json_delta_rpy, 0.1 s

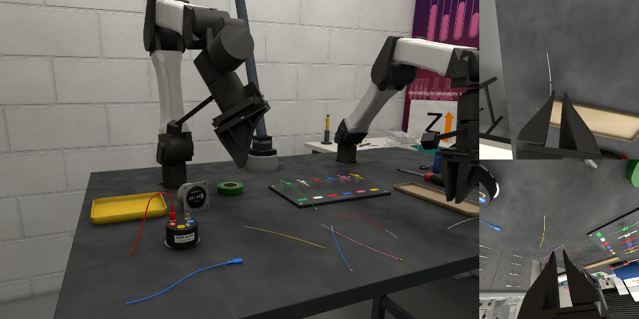R 339 -254 118, 30 40 -87, -81 59 -1, 13. L 519 117 45, 10 -1 -100, -98 15 -10, 15. Camera 859 -524 252, -87 45 -22, 46 89 0

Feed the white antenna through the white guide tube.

{"left": {"position": {"x": 6.4, "y": 5.4, "z": 2.7}, "rotation": {"roll": -0.3, "pitch": -0.4, "yaw": 2.4}}}
